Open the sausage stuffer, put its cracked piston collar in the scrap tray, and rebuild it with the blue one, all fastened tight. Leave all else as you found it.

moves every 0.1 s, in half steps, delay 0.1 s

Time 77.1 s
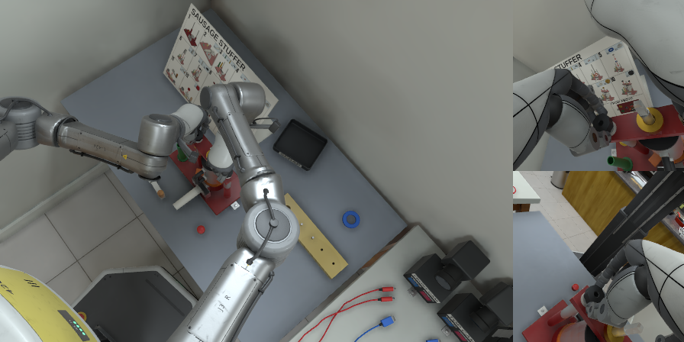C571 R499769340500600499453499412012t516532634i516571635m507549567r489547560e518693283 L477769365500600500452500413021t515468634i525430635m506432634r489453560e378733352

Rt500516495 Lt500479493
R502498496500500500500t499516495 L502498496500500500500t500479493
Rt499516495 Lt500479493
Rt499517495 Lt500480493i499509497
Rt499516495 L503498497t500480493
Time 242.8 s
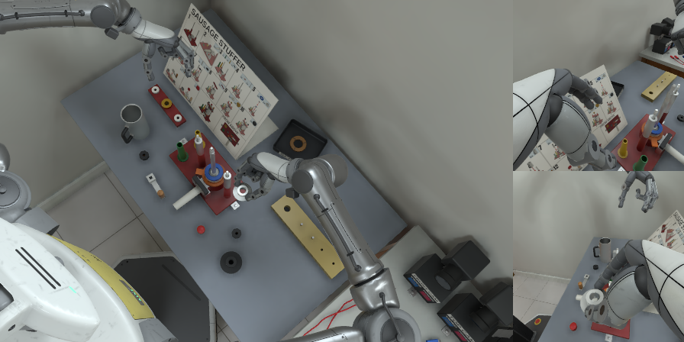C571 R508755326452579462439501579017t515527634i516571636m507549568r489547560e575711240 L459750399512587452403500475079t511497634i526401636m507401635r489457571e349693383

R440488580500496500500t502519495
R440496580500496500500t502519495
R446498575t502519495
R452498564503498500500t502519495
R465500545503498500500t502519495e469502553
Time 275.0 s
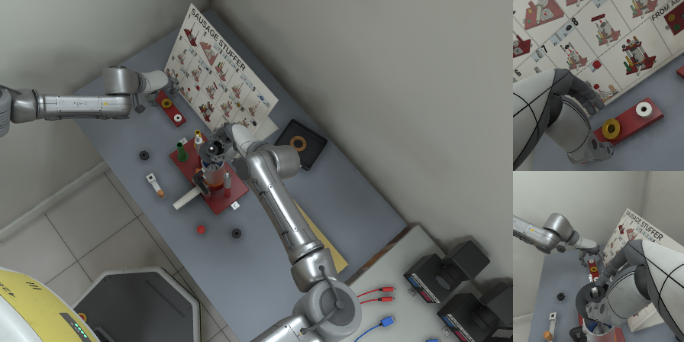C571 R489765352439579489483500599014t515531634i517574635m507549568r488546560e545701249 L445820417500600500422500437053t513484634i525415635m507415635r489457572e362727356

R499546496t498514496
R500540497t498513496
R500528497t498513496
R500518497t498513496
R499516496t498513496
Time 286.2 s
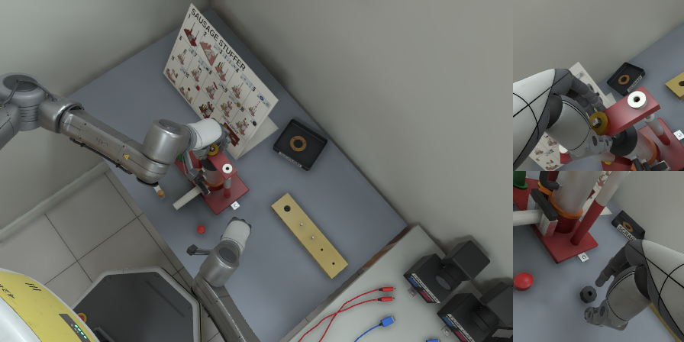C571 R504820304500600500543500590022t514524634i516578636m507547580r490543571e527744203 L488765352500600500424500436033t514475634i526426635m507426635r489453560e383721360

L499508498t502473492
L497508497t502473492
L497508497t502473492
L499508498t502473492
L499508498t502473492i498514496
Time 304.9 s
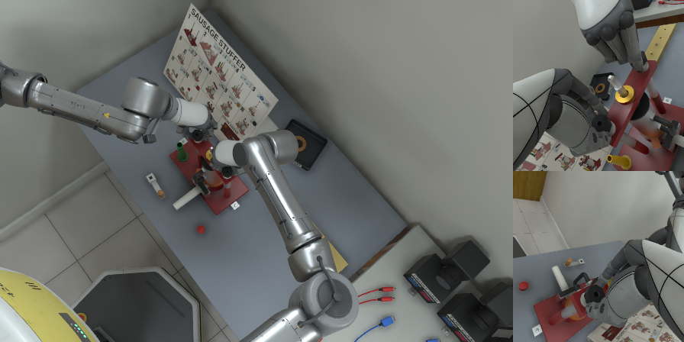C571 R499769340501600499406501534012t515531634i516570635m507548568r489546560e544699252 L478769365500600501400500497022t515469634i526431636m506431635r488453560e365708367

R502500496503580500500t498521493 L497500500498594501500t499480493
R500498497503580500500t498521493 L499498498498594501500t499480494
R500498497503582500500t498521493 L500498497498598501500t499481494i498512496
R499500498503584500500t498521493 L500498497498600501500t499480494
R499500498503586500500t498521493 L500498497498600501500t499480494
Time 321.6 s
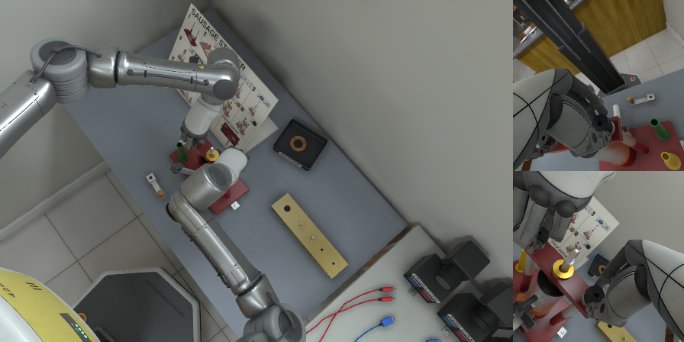C571 R499770339499600500561501579012t515531634i516570635m507549568r489546560e525736239 L478769365501600500559500581022t515468634i526430635m507431635r489454560e413695365

R499496498500526497500t501520494 L500496494501528502500t501481494
Rt501520494 L499496496501510502500t501481494e516492494
Rt501520494 Lt501481494
Rt501520494 Lt501481494
R500498497500502500500t500513496i502487496 Lt500487496i499507498m500505498
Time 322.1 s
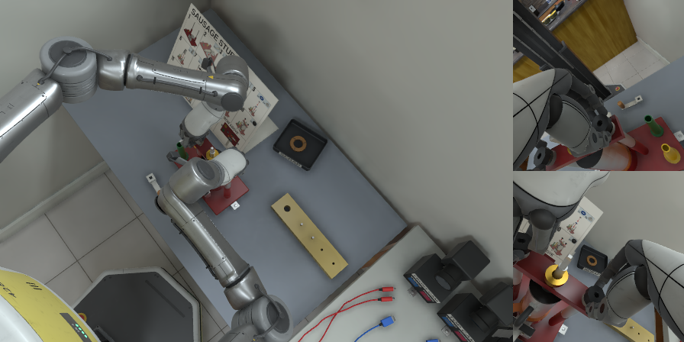C571 R499769339500600500573500568012t515531634i516570635m507549568r489546560e519738244 L478769365500600500572500570022t515468634i526430635m507431635r489454560e419692364

R500498497500506500500t500503499i500497499 L499498496500504500500t500497500i500502500m500501500
R499498498500502500500t500499500i500501500 L499498496500502500500t500501500i500499500m500499500
R499498498500480500500 L499496496500482500500
R500498497500454500500i500501500 L500498497500456500500t500500499i500499500m500499500
R500498497500428500500t500499500e567462464 L500498497500430500500t500500499i500499500m500499500
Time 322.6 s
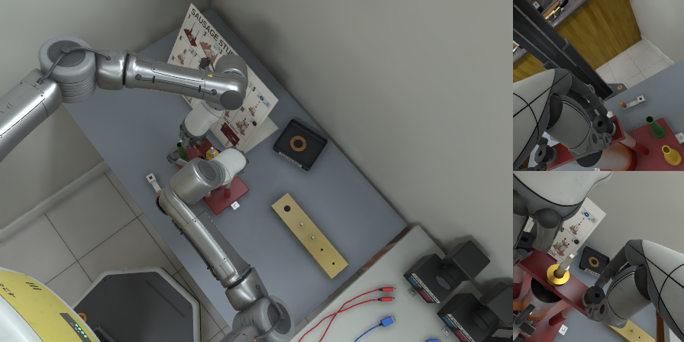C571 R499769339500600500567500574015t515529634i516572635m507549568r489546560e520738243 L478769365500600500566500575026t515471634i526429635m507430635r489454560e418692364

R500498497500410500500t499497500i500503500 L497500497500410500500t500503500i500496500m500496500
R500498497500398500500t499494500i500506500m500499504r500498504 L496498498500398500500t499505500i500494500m500494500r500502504e421508528
R500496497501392502500t499494499i500505500m500499506r500497507 L494498500500394497500t499506500m500494500r500503507
R499496496503390503500t499497500m499500506r500497507 L497498500500392497500t499503500i499497500r500503507
R500496497501392504500m499500507r500499506 L497498500499392498500r500501506e398502519
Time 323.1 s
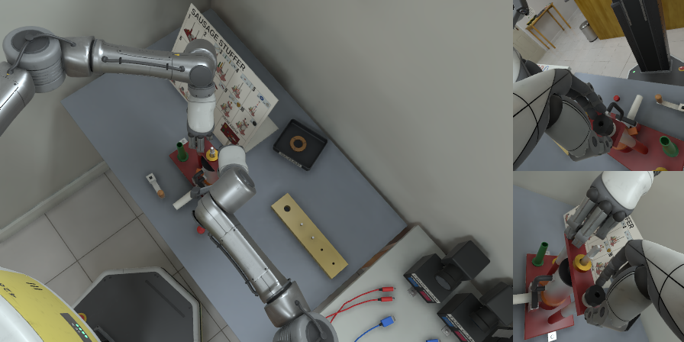C571 R499770339502600499487501599023t514523634i516578635m507548573r489544565e539723235 L478769365499600501486499599037t514477633i526423635m507423635r489456565e400694370

R502496499500396503500t500501500i500499500m499500506r500500504 L497498500499396498500r500500504
R503494500500400503500t500501500i500499500m500500502 L497498500500400497500r500500503
R503496500500404503500m500500502r500500502 L497500497500404497500r500500502
R499494498500406503500m500500502 L499498496500408497500e434520493
R496494498500404503500m500500502 L498498491500410497500e436580471
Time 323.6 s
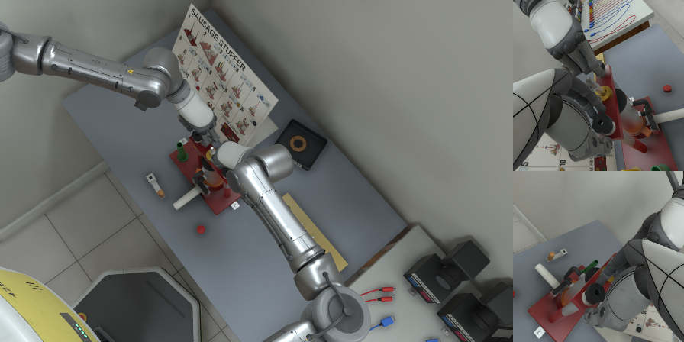C571 R500770339501600500413501549023t514524634i516578635m507547578r489543571e548698246 L478770365498600500413498549038t514477634i525423635m507422635r489457571e376693374

R496494498498400501500m500500501 L499498493502404496500e446616452
R496496498497396500500 L499498496503396497500
R497496497497392500500 L500496497503392497500
R497498497497392500500t500503500i500498500 L502498496503394497500t500498500i500502500m500503500
R499498496497396500500t501506500i500494500 L502498496504398499500t501494500i500506500m500507500
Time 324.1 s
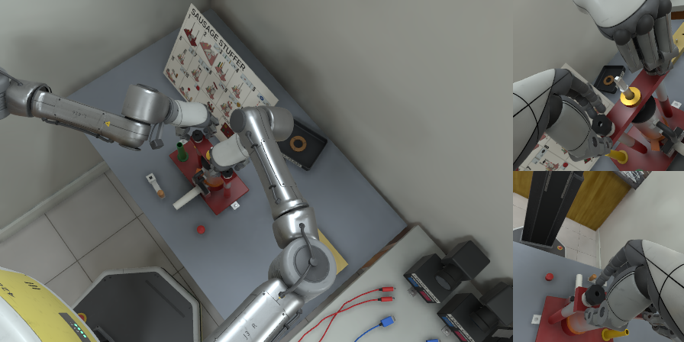C571 R499770340500600501409500459023t514524634i516578635m507547580r489543571e533696268 L478769365499600499408499461038t514477634i525423635m507422635r489457571e365717363

R498496494499410498500t501509500i500491500 L502498496503412500500t501491500i500509500
R498496494499430498500t501504500i500496500 L502498496503430500500t501492501i500504500m500505500
R499498496497466497500t501503500i500501500 L500498494503466500500t500503500i500504500m500504500
R499498496497510497500t500503499i501496499e492496509 L500498497503510500500t500498499i500501499m500501499
R499498496499548498500t501511497i502487497m500500498r500501497 L500500497501548502500t501489497i499505499m500505498r500499497
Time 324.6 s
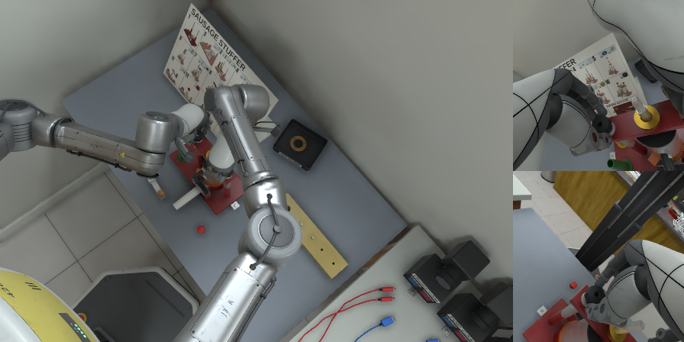C571 R499769340500600500445500416014t515530634i516573635m507547580r489543571e519694281 L478769365501600499443500418026t515472634i525430635m507430636r489457571e375733351

R499498496500576500500t502519494i503480494m500500496r500500497 L500498497501576502500t502481495i499508498m499508497r500500497e455442546
R500498494501596502500t502520494i503480494r500500497 L502498496500594500500t501481495i499509498m499508497r500500497
R502498496501604502500t502520494m500500497r500500497e575514421 L500498497500602500500t501480494i499510497m500509497r500500497
R502498496501608502500t502520494i502481494m500500497r500500497 L499498496499604498500t501480494i499510497m500509497r500500497
R502498496501606502500t502520494m500500497r500500497 L499498496499604498500t501480494r500500497
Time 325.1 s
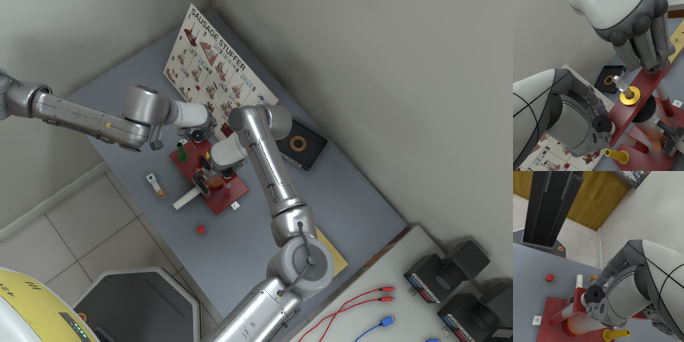C571 R499770340501600499402501478011t515531634i518570635m507547575r489544567e533696268 L478770365499600501402499480022t515469634i525431635m507432634r489456567e366718362

R503498495501604502500t502520494m500500497r500501497e561504414 L499498498497602500500t501480494r500499497
R503498495503602500500t502520494m500500497r500501497 L499498498498598501500t501480494r500499497e561424532
R500500494503602500500t502520494m500500497r500501497e536516425 L499498498498596501500t501481494r500499497
R498500494504600502500t502519494i503479493m500500497r500501497e508580417 L500498497498598501500t501481494
R497498497504602502500t502519494m500501497e481620422 L500498497498602501500t501481495r500499498
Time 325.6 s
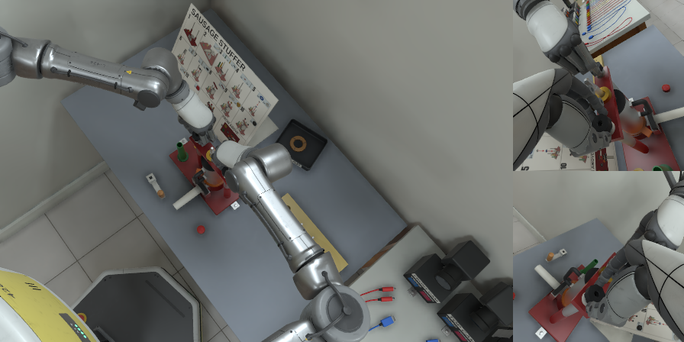C571 R499770339501600498425502566011t516532634i517571635m507547571r489545562e547697247 L478769365500600501424499565022t515469634i526431635m507432635r489455562e375696373

R499498496503608500500t502519494r500501498 L500498497498606501500t501481495i498511497
R497498497503610500500t502519494r500501499 L499498496498606501500t501481494r500498499
R497498497503610500500t502519494 L500498497500606503500t501481494
R497498497502608499500t502519494 L500498497501606504500t501481494
R499498498500604497500t502520494 L500498497503602503500t501481494e606490468
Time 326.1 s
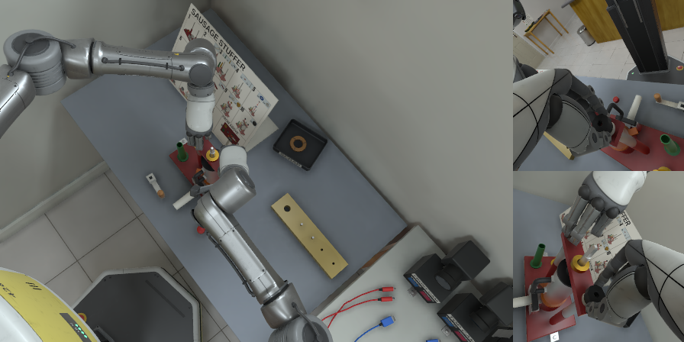C571 R499770339499600499511501599011t516532634i517571635m507548568r489546560e537726234 L478769365501600500510500600022t515469634i525431635m507432635r489453560e400696370

R497498500502598496500t502519494 L499498496503596503500t500481494
R499498498502578496500t502520494i502481494 L499498496503576503500t500481494
R499498498500556497500t502521493 L500498497503554503500t500481494
R499498498499530498500t502521493 L500498497501528502500t500481494
Rt502520493 L500498497501510502500t500481494
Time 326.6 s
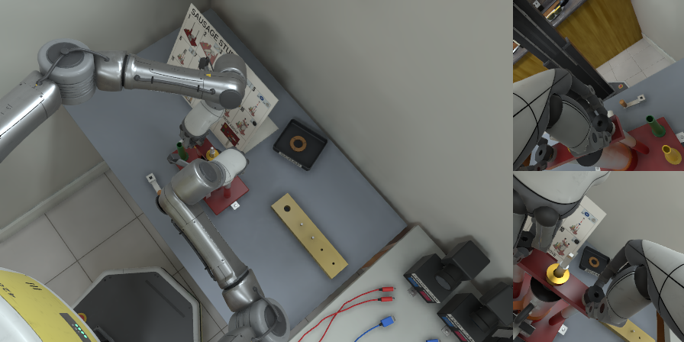C571 R499770339499600500572500569012t515531634i517570635m507548568r489546560e518740242 L478770365501600500570500571021t515469634i525431635m507432635r489453560e417694364

R499498498502502499500t503520494 Lt500481494
Rt502520494 Lt500481494
Rt503520494 Lt500481494
Rt502514496i502486496 Lt500487496i499508498m500506498
R500498497500504500500t500504499i500496499 L500498497501504502500t500496499i500502499m500502499e513490494
R500498497500502500500t500499500i500501500 Lt500501500i500499500m500499500e517480496
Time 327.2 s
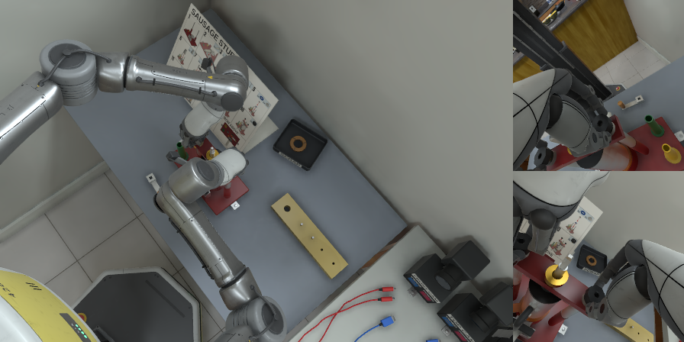C571 R499770339500600500574500568012t515531634i517570635m507548568r489546560e516741243 L478770365500600500572500570022t515469634i525431635m507432635r489453560e418694363

R500498497500484500500 L500498497500484500500
R500498497500458500500i500501500e543478479 L499498498502458499500t500501500i500499500m500499500e487496509
R499498498500430500500t500499500 L497498497502432499500t500501500
R500498497500410500500t499497500i500503500 L497498497500412500500t500503500i500497500m500497500
R500498497500398500500t499494500i500505500m500499504r500499504 L497498497500400500500t499506500i500494500m500493500r500502503
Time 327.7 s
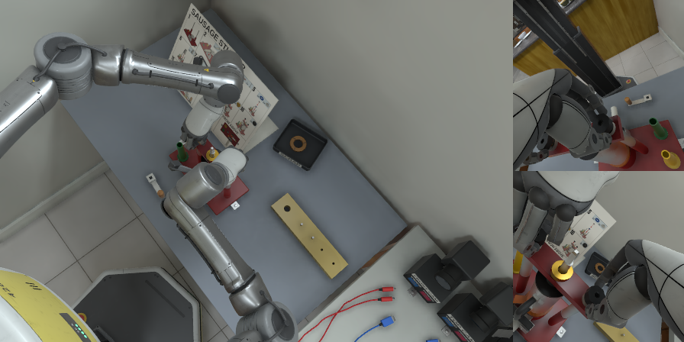C571 R499770339500600500553500585015t515529634i516572635m507548568r489546560e523737239 L478770365500600501551499586026t515471634i526429635m507430635r489453560e415691366

R500496497500392503500t499494500i500505500m500499506r500499506e590414479 L497498500499394498500t499506500r500503507
R500496497500390503500t500497500i500503500m500500506r500499507 L496498501499392498500t500503500r500503507
R500496497501390504500i500501500m500500507r500499506 L494498500499392498500r500501506
R500496497501394504500t500501500m500500506r500499505 L496498498500394497500t500499500r500500504e398494516
R503494497500396503500m500500502r500499503e523400562 L497498500500396497500r500500503
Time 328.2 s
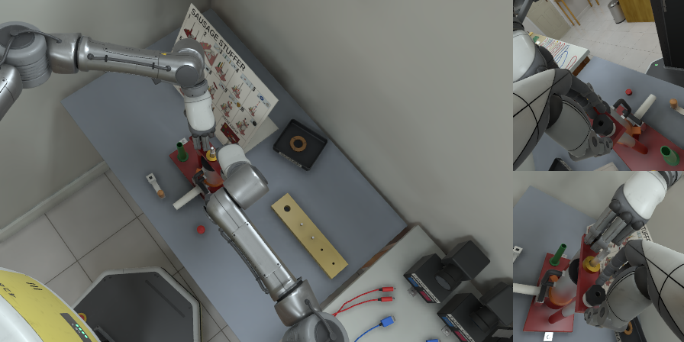C571 R499770339502600499459501591024t514523634i516578635m507548575r489545568e544715236 L478770365499600501460499592038t514477634i526423635m507423635r489456568e390693372

R503494500500402503500m500500502r500499502 L497498500500402497500m500499500
R500494500500406503500m500500502 L498498494500408497500r500500501e432522494
R496494498500404503500m500500502 L499498490500408497500e432590469
R496494498498400501500 L501498492502402496500e442634447
R496494498498394501500 L497498497503396497500
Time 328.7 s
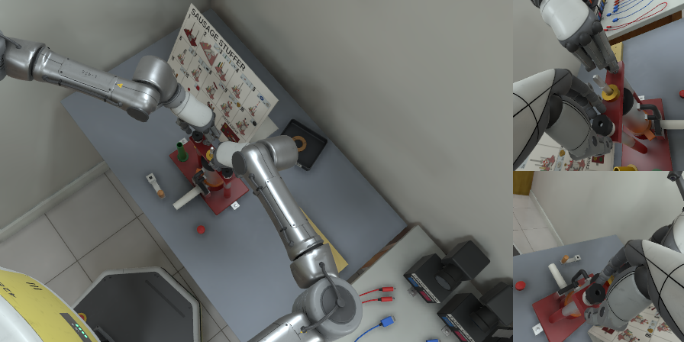C571 R499770339501600501403501525023t514524634i516578635m507547580r489543571e543699253 L478770364498600500404498527038t514476634i526423635m507422635r489456571e370698372

R497498497497392500500 L499498498503392497500
R497498497497392500500t501503500i500497500 L502498499503394497500t500497500i500504500m500503500
R497496497497396500500t501507500i500493500 L500498497504398499500t501494500i500505500m500507500
R499496496499410498500t501505500i500490500e425484569 L500496497503410500500t501491500i500505500m500510500
R499496496499430498500t501504500i500495500 L502496496503430500500t501496500i500505500m500505500
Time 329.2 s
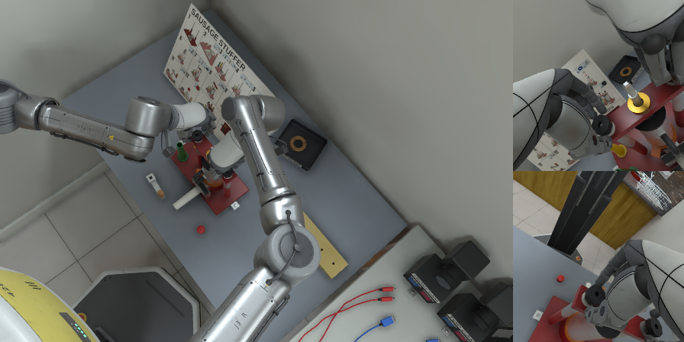C571 R499770340499600501424500435019t515527634i517575635m507547580r489543571e525696276 L478770365500600499422499438033t515474634i526426635m507425635r489456571e369727357

R500496494499466498500t501504500i499500500 Lt500502500i500505500m500504500
R500498497499510498500i500500499 L502498496503508500500t500496499i499502499m500501499
R502500496499550498500t500506499i501490498m500500499 L500498497501548502500t501487497i499504499m500506498r500500498
R500498494500578500500t501513496i503482495m500500496r500500497e549510461 L499498496501576502500t502479494i499507497m500508496r500500497
R499498496500594500500t502519493i504476492 L499498496500594500500t502480494i499509497m500509496r500500497
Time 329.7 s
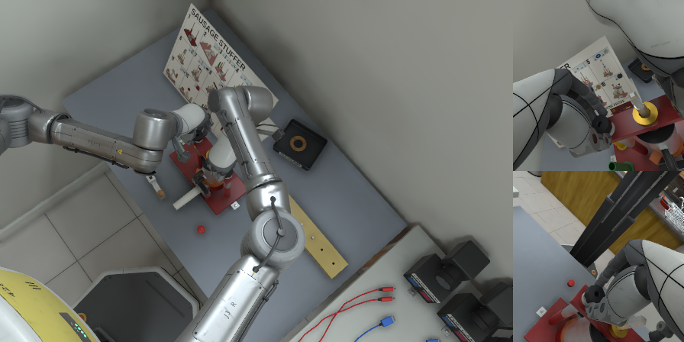C571 R499770340500600500434500425013t515531634i516572635m507547580r489543571e521696279 L478770365500600500432500427024t515471634i525430635m507431635r489456571e372730354

R502498496501604502500t501520494i503478493m500500497r500500497 L500498497499602498500t501480494i499510497m500510496r500500497
R502498496501608502500t502521493i503478493m500500497r500500497e575516413 L500496497499604498500t501481494r500500497
R503498495501606502500t502521494m500500497r500500497 L502496496499604498500t501481495r500500497
R503498495503604500500t502521494m500500497r500500497 L500498497497602500500t501480494r500499497
R503498495503602500500t502520494m500500497r500501497 L499498498498598501500t501480494r500499497
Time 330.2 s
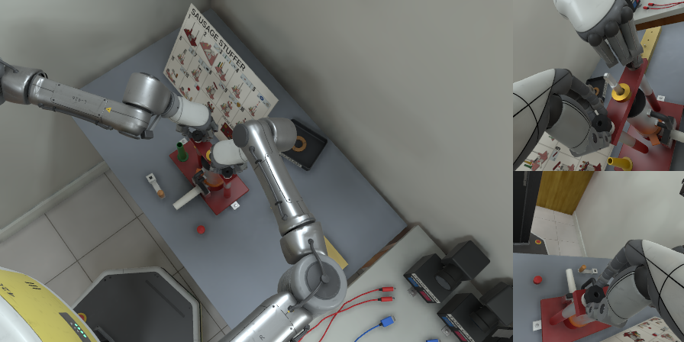C571 R499770340501600499400501507011t515531634i516570635m507548574r489543566e540699259 L478770365499600501400499509022t515469634i526431635m507432634r489456566e366707368

R502500496503600500500t501520494m500500497r500501497e532524423 L499498498500596500500t501480494r500499497
R500500494504600502500t501519494m500500497r500501497e510560426 L500498497498598501500t501480494r500499497
R499498496504602502500t501519494m500500497 L500496497498602501500t501480494
R499498496503606500500t501519493m500501497r500501498 L500496497498604501500t501481494r500499498
R499498496503608500500t501520493 L499498496498606501500t501481494r500499499
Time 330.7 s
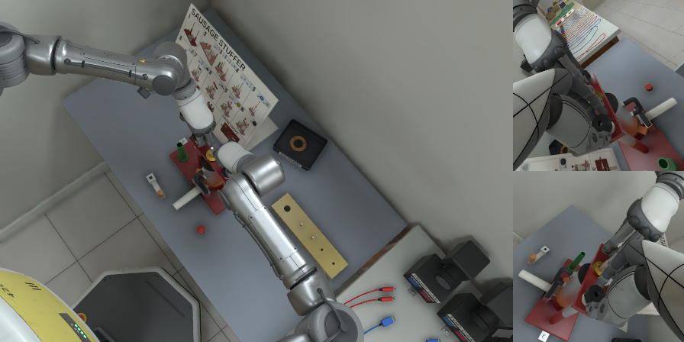C571 R499770339500600499445501584011t515532634i516570636m507548570r489545562e546709239 L478770365501600501445499584022t515469634i526431635m507431635r489455561e384695373

R497498497503610500500t501520493r500502499 L499498496500608503500t501481494
R497498497502610499500t501520494 L499496496501608504500t501481494
R497498497500606497500t501520494 L499496496503602503500t501481494e606492468
R497498497500596497500t501521494 L499496496503594503500t501480494
R497498497500576497500t501521494 L499496496503576503500t501481494
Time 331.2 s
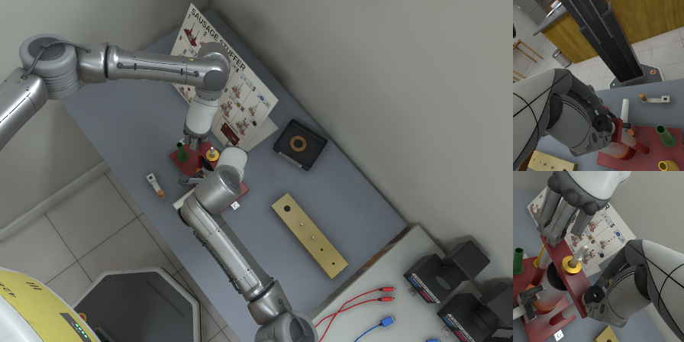C571 R499770339499600500539501592012t515531634i517569636m507549568r489547560e529734237 L478770365502600500537500593022t515469634i526431635m507431635r489454560e410695367

R497498497500554497500t502521494 L500496497503554503500t501481494
R497498497500530497500t502522493i503479493 L500496497503528503500t501481494
Rt502521493 Lt501481494
Rt502521493 L499496496501502502500t501481494
Rt502521493 Lt500487497i499507499m499507498
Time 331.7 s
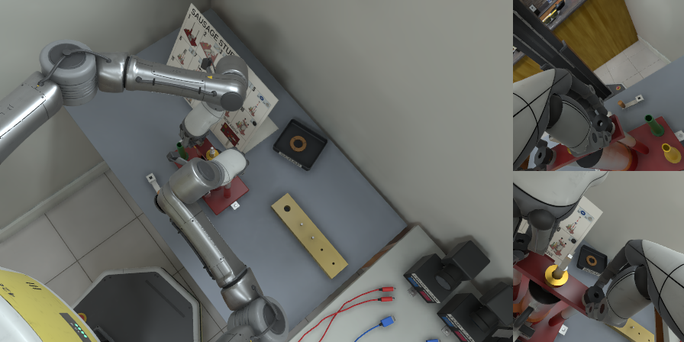C571 R499770339500600501574500568012t515531634i516569636m507548568r489547560e517740243 L478770365500600500571500570022t515469634i526431635m507431635r489454560e418694363

Rt501515496i502485496 Lt500491498i499505499m499505499
R497496497500504500500t500504499i500496499 L499496496501504502500t500497499i500501499m500502499e515490496
R500498497500502500500t500499500i500501500 Lt500500499i500500499m501500500e516482497
R500498497500484500500 L500498497500484500500i500499500m501499500e507480502
R500498497500458500500t500499500 L499496498500458500500t500500499i500499500m500499500
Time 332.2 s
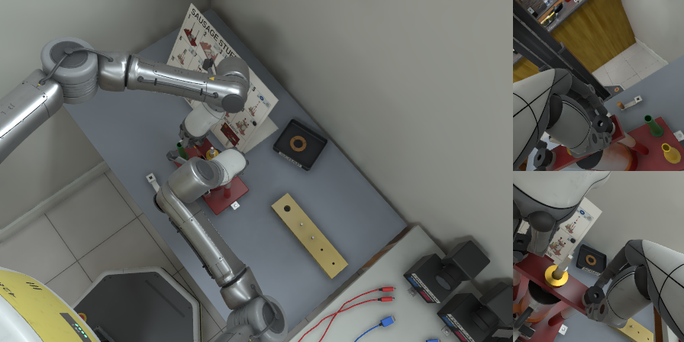C571 R499770339500600500573500568015t515529634i516571636m507548568r489547560e517740243 L478770364500600500572500569025t515471634i526430635m507431635r489454560e419692363

R500498497500430500500i500501500 L499498498500432500500t500501500i500499500m500499499
R500498497498410501500t499497500i500503500e581448460 L497500497500412500500t500503500i500497500m500497499
R500498497498398501500t499494500i500507500m500500502r500498503 L496498498502398499500t499506501i500494500m500493500r500501504
R499496498501392502500t499494500m500498507r500497507e588412477 L494498500500394497500i499495500r500503507
R497496497503390503500t499497500m500498508r500497507 L496498501499392498500r500502508
